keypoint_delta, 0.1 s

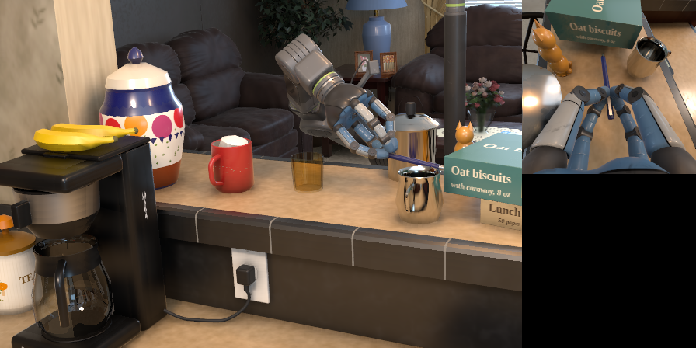R 209 369 1394, 59 61 -54, -81 49 -33, 5, tips 0 -8 146, 9 1 146, 2 13 146, -14 -2 147. Camera 456, -2 28 96, 100 6 0

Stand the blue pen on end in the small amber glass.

R499470519476508481482496482t500502499i496500498m498495498r505502498
